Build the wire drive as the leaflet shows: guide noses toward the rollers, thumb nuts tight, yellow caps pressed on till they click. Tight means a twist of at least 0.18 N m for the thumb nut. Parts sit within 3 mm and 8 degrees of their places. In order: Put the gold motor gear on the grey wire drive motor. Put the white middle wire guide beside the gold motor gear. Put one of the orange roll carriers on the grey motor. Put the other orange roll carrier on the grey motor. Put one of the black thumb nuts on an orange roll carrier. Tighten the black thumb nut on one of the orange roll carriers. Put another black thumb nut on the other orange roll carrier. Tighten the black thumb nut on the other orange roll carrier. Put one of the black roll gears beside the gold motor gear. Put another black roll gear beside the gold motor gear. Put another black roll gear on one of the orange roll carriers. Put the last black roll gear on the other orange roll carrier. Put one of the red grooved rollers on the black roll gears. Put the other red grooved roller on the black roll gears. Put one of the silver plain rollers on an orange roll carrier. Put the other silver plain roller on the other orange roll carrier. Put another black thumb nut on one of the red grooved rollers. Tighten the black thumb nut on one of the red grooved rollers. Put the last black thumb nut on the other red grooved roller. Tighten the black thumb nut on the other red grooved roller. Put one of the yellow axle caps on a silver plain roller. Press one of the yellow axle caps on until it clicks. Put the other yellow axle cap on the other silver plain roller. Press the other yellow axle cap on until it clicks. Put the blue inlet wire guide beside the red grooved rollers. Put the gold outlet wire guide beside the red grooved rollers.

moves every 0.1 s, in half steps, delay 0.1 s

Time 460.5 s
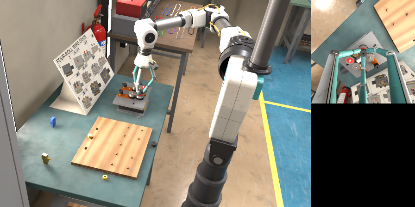C535 R508697559500600499402500480019t500485699i514509699m486508699e585609600

R500496496500586500500
R500496496500618500500t500514496i485491494m517490494
R500496496502632501500t500516495i482490493m518489493e506500502
R500496496500636500500t500518494i480489492m520488492
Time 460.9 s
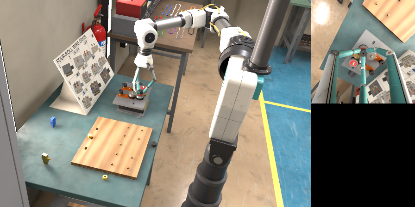C535 R508697559500600499404500526019t500485700i514508699m486508699e585609600

R499496497500638500500i479489491m521487491
R499496497500638500500
R499496497501638498500e502498501
R499496497501638498500
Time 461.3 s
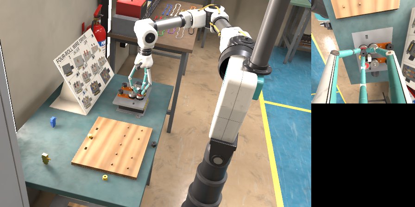C535 R508697559500600499442501581019t500485699i514508699m486508699e585609600

R499496497501638498500
R499496497502638501500
R501496498502638501500
R501498498502638501500e506498502
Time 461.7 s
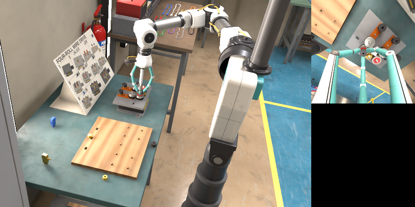C535 R508697559501600500515500599019t500485699i514509699m486508699e584609600

R500496500500638500500
R500496500500638500500t500513496i486491495m515492495
R501496498500640500500t500514495i484490493m517490493
R501498498501640498500t500516494i482489492m520489492
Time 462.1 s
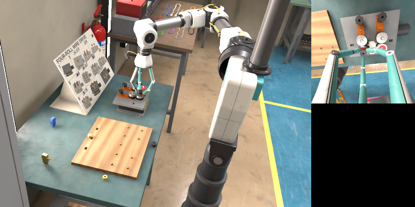C535 R507697559500600499580500559019t500485699i514509699m486508699e584609600

R501498498501640498500t500518494i479488491m522487491e506502502
R503498499501638498500
R503496499501638498500t500515496i482489493m518489493
R504496498500638500500t500512496i485491494m515491494e509500501
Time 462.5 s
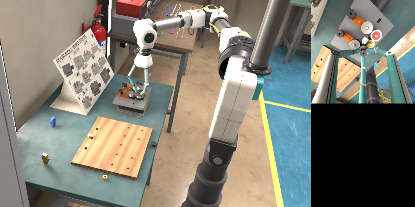C535 R507697559500600499599499485019t500486699i514509699m486508699e584610600

R504498498500638500500t500513496i484491494m516490494
R504498498500638500500t500515495i482490493m518489493
R502498497501638498500t500513496i485492494m515491494
R502498497501638498500t500515495i483490493m517490493e503496502
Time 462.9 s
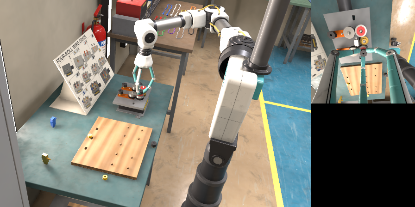C535 R507697559500600499560499420019t500485700i514508699m486508700e585610600

R502498497501638498500t500513496i485491494m515491494
R502498497500638500500
R502498497500638500500i484491494m516490494
R502498497500638500500i484492494m515490494
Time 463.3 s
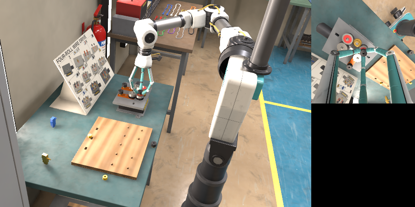C535 R507697559500600500486500401019t500485700i515508699m486508699e585609600

R502498497500632500500
R500498496500596500500
hold
hold
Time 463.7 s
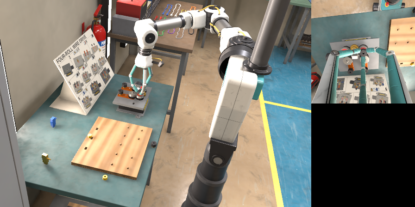C535 R508698559500600500424500435019t500485700i514509699m486508699e585610600

Rm516490494
R500496496500502500500t500515495i481490493m518489493
Rt500517494i479489491m520488492
Rt500518494i478488491m521487491
hold
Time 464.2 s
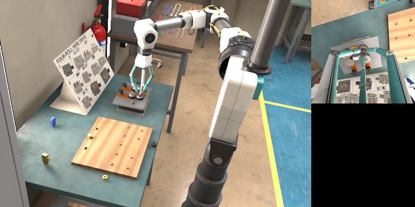C535 R508698559500600500418500442019t500485699i514509699m486508699e585610600

Rt500509497i489494496m511493496
Rt500499500i500500501m500500501
Ri501501500m499501500
Rt500499500i501501500m499501500
Rt500499499i501501499m499501499
Rt500498500i502501500m498501500
Rt500495500i504502500m496502500
Ri503501500m497502500
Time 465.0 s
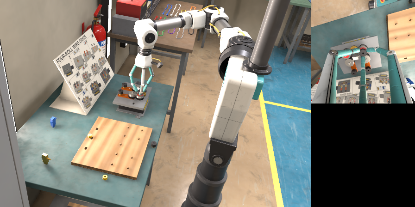C535 R507697559500600500418500442025t500481699i517510699m484509700e585610600

hold
hold
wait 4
R501498498500478500500e506494502
R502498497500442500500
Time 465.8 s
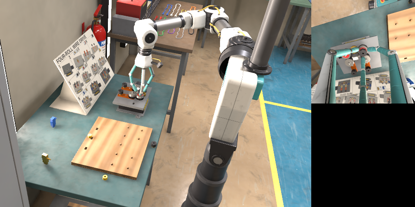C535 R507697559500600500418500443032t500477700i520511699m481511700e585610600

R502498497500406500500
R502498497500388500500
R501496498500380500500
R501498498500378500500e502496501
